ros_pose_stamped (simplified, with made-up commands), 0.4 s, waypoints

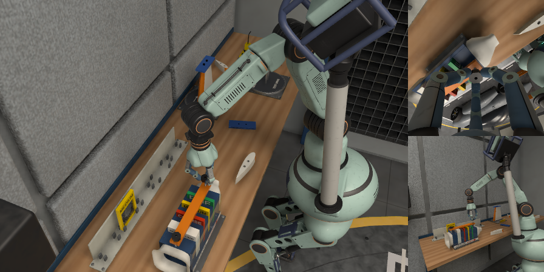R 279 335 193, -8 -3 -100, -93 -36 9, 21, tips 0 -18 145, 16 9 145, -17 9 146. Base. Camera -34 1083 1148, 28 -67 -69, -92 -39 0
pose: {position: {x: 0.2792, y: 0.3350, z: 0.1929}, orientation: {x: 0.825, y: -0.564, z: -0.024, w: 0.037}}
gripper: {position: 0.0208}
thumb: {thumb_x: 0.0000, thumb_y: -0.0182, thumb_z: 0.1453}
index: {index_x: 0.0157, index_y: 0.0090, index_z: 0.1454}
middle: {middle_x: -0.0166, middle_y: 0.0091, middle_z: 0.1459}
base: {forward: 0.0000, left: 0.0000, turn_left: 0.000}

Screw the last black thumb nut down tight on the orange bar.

pose: {position: {x: 0.2790, y: 0.3352, z: 0.1910}, orientation: {x: 0.824, y: -0.565, z: -0.025, w: 0.036}}
gripper: {position: 0.0061}
thumb: {thumb_x: 0.0000, thumb_y: -0.0022, thumb_z: 0.1370}
index: {index_x: -0.0051, index_y: -0.0023, index_z: 0.1328}
middle: {middle_x: 0.0066, middle_y: -0.0046, middle_z: 0.1309}
base: {forward: 0.0000, left: 0.0001, turn_left: 0.000}
